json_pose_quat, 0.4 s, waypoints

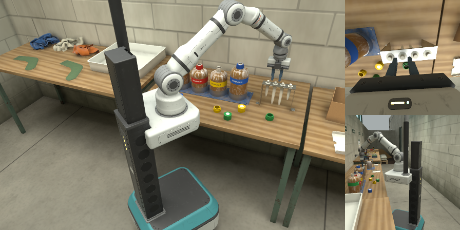R 691 -85 189, 0 -1 -100, 55 -83 1, 28. Base. Camera -424 -978 966, 36 72 -60, 87 -49 -8
{"arm": {"position": [0.691, -0.085, 0.189], "rotation": [0.004, 0.957, 0.289, 0.001], "gripper": 0.028}, "base": [0.000, 0.000, 0.000]}

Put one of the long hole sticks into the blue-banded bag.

{"arm": {"position": [0.692, -0.084, 0.168], "rotation": [0.004, 0.957, 0.289, 0.002]}}
